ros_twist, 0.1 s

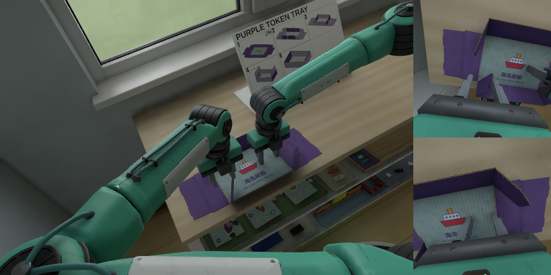R 509 164 14, 0 0 -100, -1 -100 0, 44. L 476 330 71, 0 0 -100, -2 -100 0, 44. Base. Camera 110 440 633, 67 -17 -72, -42 -89 -18

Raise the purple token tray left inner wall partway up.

right_twist: {linear: {x: 0.000, y: 0.000, z: 0.000}, angular: {x: 0.00, y: 0.00, z: 0.00}}
right_gripper: {position: 0.044}
left_twist: {linear: {x: 0.073, y: 0.178, z: 0.027}, angular: {x: 0.04, y: 0.01, z: -0.25}}
left_gripper: {position: 0.044}
cmd_vel: {linear: {x: 0.000, y: 0.000}, angular: {z: 0.00}}
